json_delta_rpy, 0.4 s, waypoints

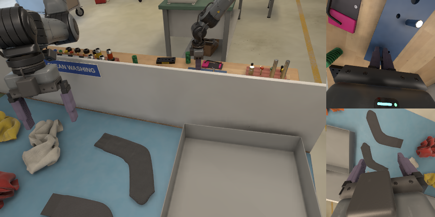R 598 -220 384, 24 0 -97, 0 -100 0, 94. L -25 320 59, 0 0 -100, 97 -24 0, 11. Base. Camera 1017 15 727, -75 6 -66, 16 98 -9

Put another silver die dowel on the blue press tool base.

{"right": {"position": {"x": 0.0, "y": -1.1, "z": 0.7}, "rotation": {"roll": -0.1, "pitch": 0.0, "yaw": 0.0}}, "left": {"position": {"x": 1.4, "y": -0.1, "z": -17.3}, "rotation": {"roll": 0.2, "pitch": -0.2, "yaw": -0.1}, "grip": 0.00}, "base": {"forward": 0.1, "left": 0.1, "turn_left": 0.0}}
